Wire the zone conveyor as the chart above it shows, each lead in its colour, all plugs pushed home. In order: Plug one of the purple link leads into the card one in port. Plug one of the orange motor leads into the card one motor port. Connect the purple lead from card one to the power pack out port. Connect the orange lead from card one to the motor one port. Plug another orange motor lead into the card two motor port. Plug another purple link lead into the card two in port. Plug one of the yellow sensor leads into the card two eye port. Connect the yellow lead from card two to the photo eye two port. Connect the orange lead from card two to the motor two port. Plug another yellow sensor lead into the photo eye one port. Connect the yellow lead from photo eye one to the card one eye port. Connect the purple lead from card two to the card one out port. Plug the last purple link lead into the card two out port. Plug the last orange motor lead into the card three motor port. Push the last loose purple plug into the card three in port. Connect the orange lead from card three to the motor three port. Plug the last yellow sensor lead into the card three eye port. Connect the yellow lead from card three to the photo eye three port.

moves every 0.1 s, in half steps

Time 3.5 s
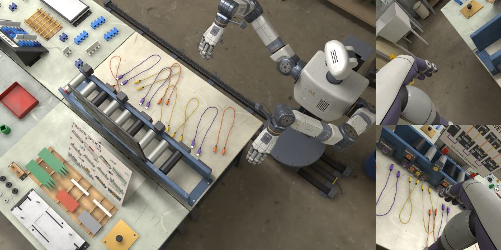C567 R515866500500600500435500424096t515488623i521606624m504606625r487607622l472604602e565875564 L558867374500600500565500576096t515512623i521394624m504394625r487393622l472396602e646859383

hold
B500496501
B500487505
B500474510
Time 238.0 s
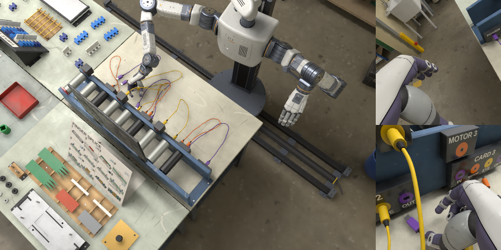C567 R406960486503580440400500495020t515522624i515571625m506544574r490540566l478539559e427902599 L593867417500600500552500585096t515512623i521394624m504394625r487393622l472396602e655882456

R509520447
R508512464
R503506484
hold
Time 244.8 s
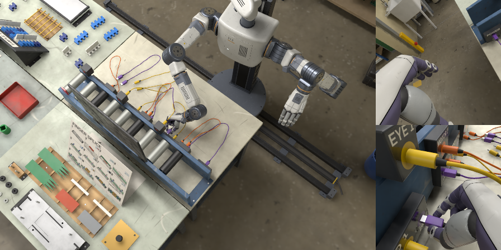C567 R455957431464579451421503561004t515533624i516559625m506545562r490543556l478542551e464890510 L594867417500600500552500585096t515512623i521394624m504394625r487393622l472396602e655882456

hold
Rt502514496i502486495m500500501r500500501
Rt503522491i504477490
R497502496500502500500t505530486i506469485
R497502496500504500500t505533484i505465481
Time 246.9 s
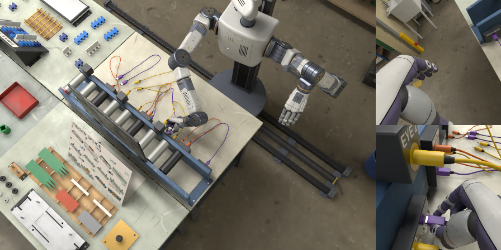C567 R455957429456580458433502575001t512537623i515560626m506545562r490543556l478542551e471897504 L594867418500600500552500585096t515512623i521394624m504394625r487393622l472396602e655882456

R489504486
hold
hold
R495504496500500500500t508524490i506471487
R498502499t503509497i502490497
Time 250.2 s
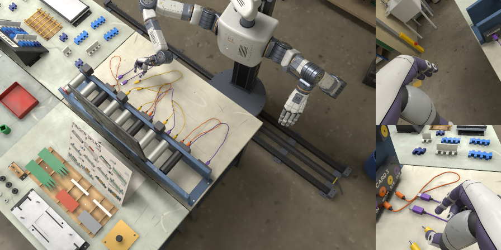C567 R407946517455580460435500576017t515524624i515570626m506543574r490540566l479539560e428891594 L593867417500600500552500585096t515512623i521394624m504394625r487393622l472396602e655882456

R406536540499510502500e501556549
R407540538499510502500e503544537
R417544531499508502500
R434548522500506500500
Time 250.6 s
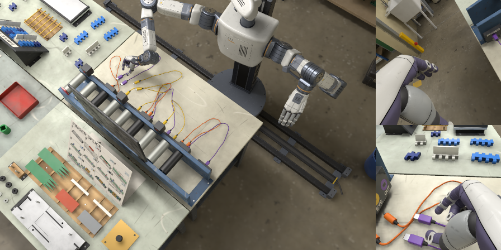C567 R387955525451580464440500580017t515524624i515570626m506543574r490540566l479539560e428900602 L593867417500600500552500585096t515512623i521394624m504394625r487393622l472396602e655882456

R458542509500504500500e498516499
R480532500e497516496
R495516497e498508495
hold
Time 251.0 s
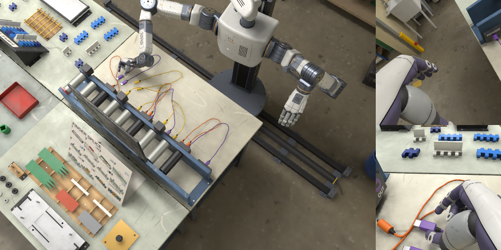C567 R381962527451580465441500581017t515524624i515570626m506543574r490540566l479539560e428903601 L593867417500600500552500585096t515512623i521394624m504394625r487393622l472396602e655882456

hold
hold
hold
hold
R496514494t500505500i500494500
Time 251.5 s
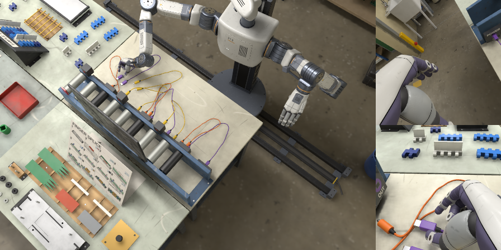C567 R381962527451580465441500581017t515524624i515570626m506543574r490540566l479539560e428903601 L594867417500600500552500585096t515512623i521394624m504394625r487393622l472396602e655882456

R492528489500498500500
R494532490t500505500i500493500
R497524496t500504500i500493500
R500514500t500504500i501493500
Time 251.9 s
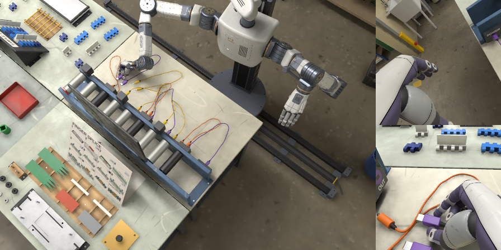C567 R380967525451579464441500581007t515530624i515562626m506543574r490540566l479539560e427903598 L593867417500600500552500585096t515512623i521394624m504394625r487393622l472396602e655882456

Rt500504500i501493500
R499508502t499501500i500496499
Rt500508497i502490496m500500499r500500499l500500499
Rt501516494i503484493m500500497r500500497l501500497
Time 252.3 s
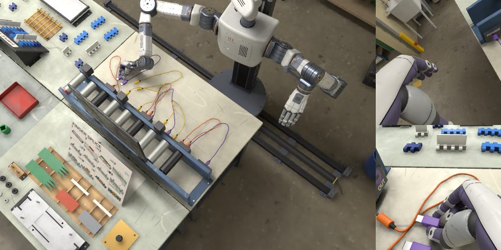C567 R380967525451579464441500580005t516531625i516558626m506543574r490540565l478539559e427903598 L594867417500600500552500585096t515512623i521394624m504394625r487393622l472396602e655882456

R500508500t501521492i504480491
Ri503481492m500500497r500500497l501501497
Rt500519493m500500497r500500497l501501497
R499502502t500519494m500500497r500500497
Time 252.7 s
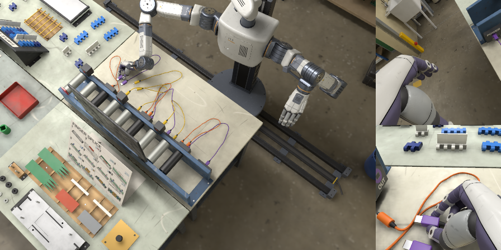C567 R380968525451579464441500580003t517532624i518557625m506543570r490540561l479540555e427903598 L594867417500600500552500585096t515512623i521394624m504394625r487393622l472396602e655882456

R499498502m500500497r500500497l500500498
R501488503
R504476500500498500500t501514496i501487495m500500497r500501497l500500498
R514458484500494500500t501509498i500492498m500500497l500501498
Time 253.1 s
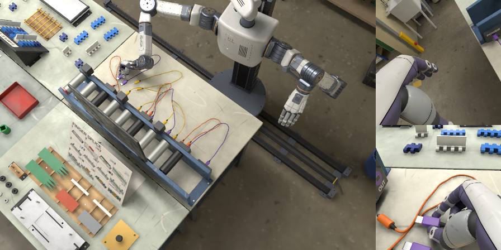C567 R381965525451580464440500580003t515532624i517557625m506543567r491540558l479540553e427903599 L593867417500600500552500585096t515512623i521394624m504394625r487393622l472396602e655882456

R524448467500488500500t502509498m500500497
R539454445500480500500m500501497r499501499l500501499
R547468427500474500500l500501499
R553482421500478500500e492478446
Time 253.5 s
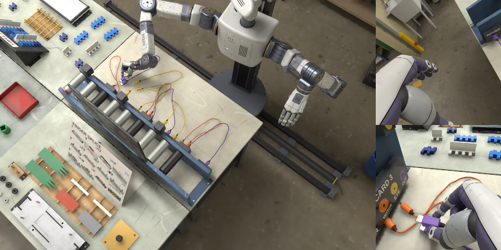C567 R389956514457580458430500571005t516532624i516558626m507544563r490541557l478541551e427901596 L594867417500600500552500585096t515512623i521394624m504394625r487393622l472396602e655882456

R555492422500486500500m500501499r500502499e492476432
R553498425e494484424
R551506429e497488417
R551510429498502499500e502490410
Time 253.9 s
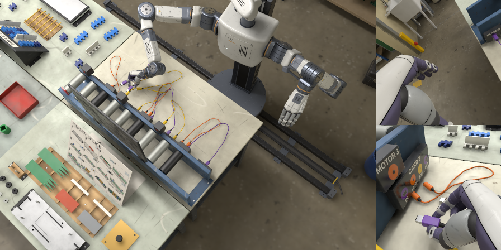C567 R400956498459580455426500567005t516532624i516558626m507545562r490543556l478541551e426897580 L594867417500600500552500585096t515512623i521394624m504394625r487393622l472396602e655882456

R548510430498504499500e507492410
R539508428500502500500
R524504430t500510497i502488496
R507502448
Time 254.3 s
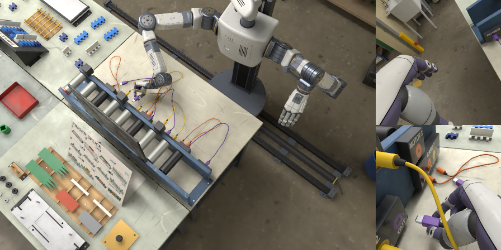C567 R408957482458579456427500568005t516532624i516558626m507545562r490543556l478541551e428896561 L594867417500600500552500585096t515512623i521394624m504394625r487393622l472396602e655882456

R492500470
R491500487t500512497i502487496
Rt501510497i502489496
hold
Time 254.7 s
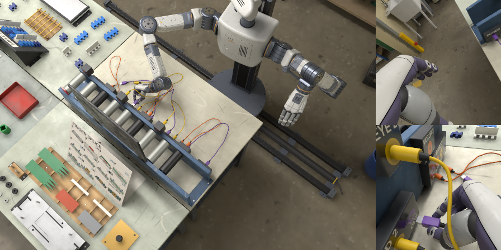C567 R407957478459579455427500568005t515531624i516557626m507545562r490543556l478541551e429896558 L593867417500600500552500585096t515512623i521394624m504394625r487393622l472396602e655882456

Rt501511497
R497498501
R494498499500504500500
R489498495500506500500
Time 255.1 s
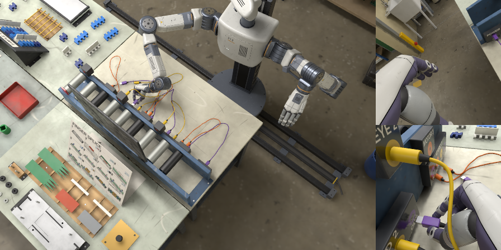C567 R407957478458579456428500569005t515531624i516557626m507545562r490543556l478541551e429896558 L594867417500600500552500585096t515512623i521394624m504394625r487393622l472396602e655882456

R490500493
R491500491
R492500489500504500500
R493500488500506500500
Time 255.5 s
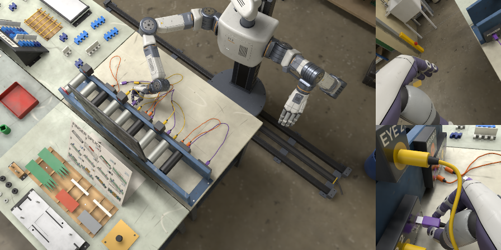C567 R405957477457579457429500570005t515531624i516557626m507545562r490543556l478541551e429896556 L594867417500600500552500585096t515512623i521394624m504394625r487393622l472396602e655882456

R494500490t502512497i502488496
Rt503513496i502486495
Rt503515496i502483494
Rt504517495i503481493
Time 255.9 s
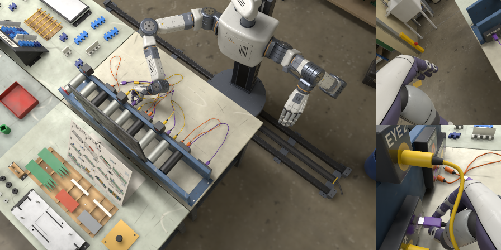C567 R404957476456579458430500572004t512533624i516558626m507545562r490543556l478541551e429896554 L594867417500600500552500585096t515512623i521394624m504394625r487393622l472396602e655882456

Rt505522492i505476490m500500501
Rt506533486i507466482r500500501l500500501
R496500494t507536483i508463479
Ri508463478
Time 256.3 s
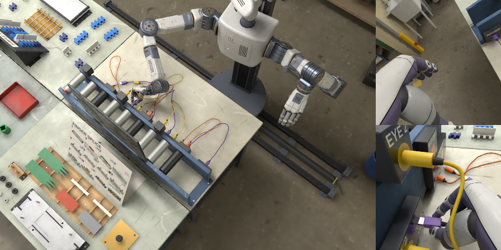C567 R404957476456579458430500572003t512534624i516558626m507545563r490543557l478542551e429896554 L594867417500600500552500585096t515512623i521394624m504394625r487393622l472396602e655882456

R497502492t508536482i508462478r500500499l500500499
R496502489
hold
R497500488
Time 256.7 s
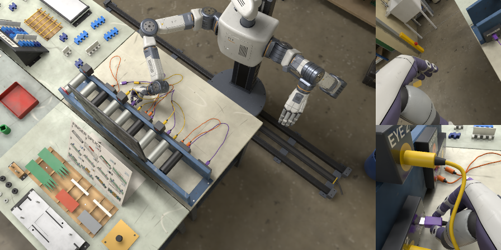C567 R404957475456579458431500572002t511535623i516558626m507545563r490543556l478542551e430896554 L594867417500600500552500585096t515512623i521394624m504394625r487393622l472396602e655882456

R497502488
R497502488
R495502487
R496502485498500499500
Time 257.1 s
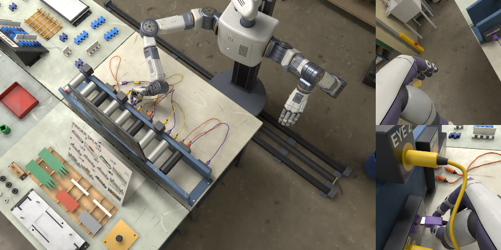C567 R404957475456579458431500572001t511536623i516559626m507545563r490543556l478542551e430897553 L594867417500600500552500585096t515512623i521394624m504394625r487393622l472396602e655882456

R495502482498502499500
R495502482500504500500
R495502482499504502500
R495504482499504502500
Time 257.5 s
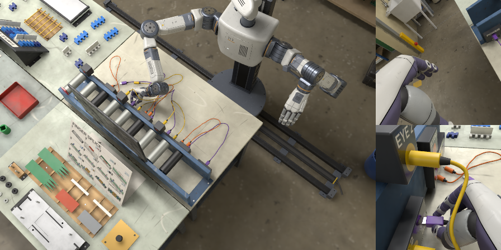C567 R403957474455580459433500574001t509537622i515560627m507545563r490543556l478542551e430897551 L594866418500600500552500585096t515512623i521394624m504394625r487393622l472396602e655882456

R493504481500504500500
hold
R492504483
R492504483
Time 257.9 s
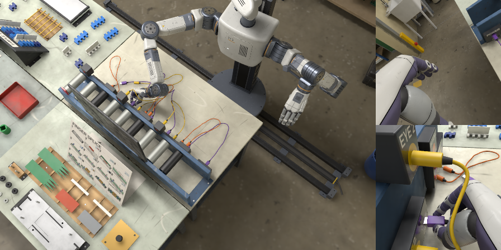C567 R403957474454580461435500576000t508538622i515561627m507545563r490543556l478542551e431897550 L594866418500600500552500585096t515512623i521394624m504394625r487393622l472396602e655882456

R492504483
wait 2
R496504485
R498504486
R499504484
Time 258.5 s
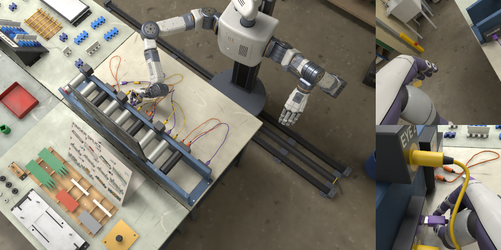C567 R403957473454580461435500576000t507539621i515561627m507545563r490543556l478542551e431897549 L594866418500600500552500585096t515512623i521394624m504394625r487393622l472396602e655882456

R497502483
R495504482t512530485i509457476m500500499
R493504481
hold
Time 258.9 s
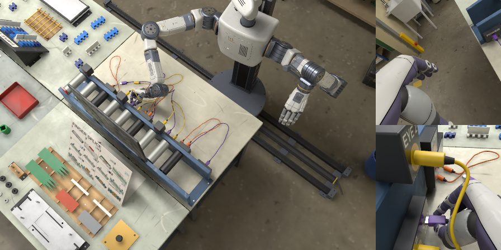C567 R403957473454580461436500577000t507540621i515562627m507546563r490543556l478542551e431897549 L594866418500600500552500585096t515512623i521394624m504394625r487393622l472396602e655882456

hold
R499506484
R501506485
R501506483
R500506482
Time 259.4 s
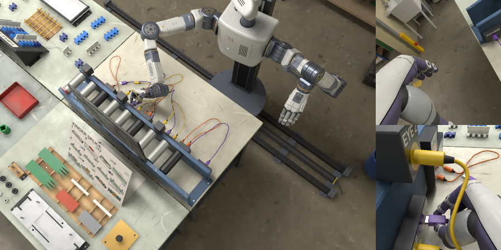C567 R404957473454580461436500577000t507541621i515563627m507545562r490543556l478542551e431897549 L594866418500600500552500585096t515512623i521394624m504394625r487393622l472396602e655882456

R498506481
R496504480
R496504480
R496504480
